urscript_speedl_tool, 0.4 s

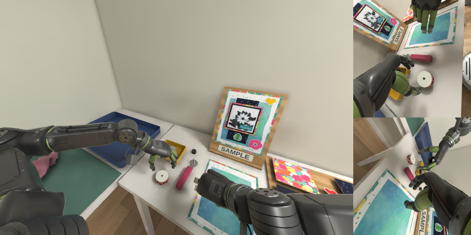R 116 419 212, 26 87 42, -85 0 53, 42, tips 15 18 125, 24 75 126, 6 75 125, -10 41 66, -21 39 59. L -56 430 322, 1 100 2, -97 2 -22, 66, tips 15 -6 125, 24 -88 126, 7 -87 125, -10 -41 66, -22 -39 59. Base. Camera 494, 0 51 86, 100 0 0

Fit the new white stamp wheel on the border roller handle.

speedl(in_tool([0.000, 0.000, 0.000, 0.00, 0.00, 0.00]), a=5) # right
rq_move(141) # right
set_thumb([0.000, 0.000, 0.000]) # right
set_index([0.000, 0.000, 0.000]) # right
set_middle([0.000, 0.000, 0.000]) # right
set_ring([0.000, 0.000, 0.000]) # right
set_little([0.000, 0.000, 0.000]) # right
speedl(in_tool([0.037, 0.016, 0.024, 0.00, 0.00, 0.00]), a=5) # left
rq_move(78) # left
set_thumb([0.000, 0.000, 0.000]) # left
set_index([0.000, 0.000, 0.000]) # left
set_middle([0.000, 0.000, 0.000]) # left
set_ring([0.000, 0.000, 0.000]) # left
set_little([0.000, 0.000, 0.000]) # left
set_base([0.000, 0.000, 0.000])
